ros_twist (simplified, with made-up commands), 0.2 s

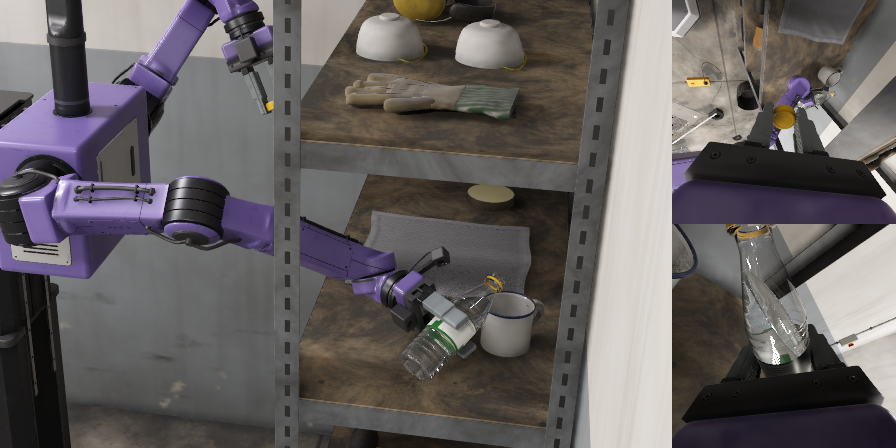R 769 -258 92, 75 -65 -9, -20 -35 91, 59. L 415 3 349, 43 -27 -86, 90 3 44, 30. Camera 829 -1755 979, -15 89 -43, 98 18 2

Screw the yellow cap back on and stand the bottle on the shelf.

right_twist: {linear: {x: 0.008, y: 0.010, z: 0.006}, angular: {x: -0.41, y: 0.28, z: 0.02}}
right_gripper: {position: 0.054}
left_twist: {linear: {x: 0.000, y: 0.000, z: 0.000}, angular: {x: 0.00, y: 0.00, z: 0.00}}
left_gripper: {position: 0.023}
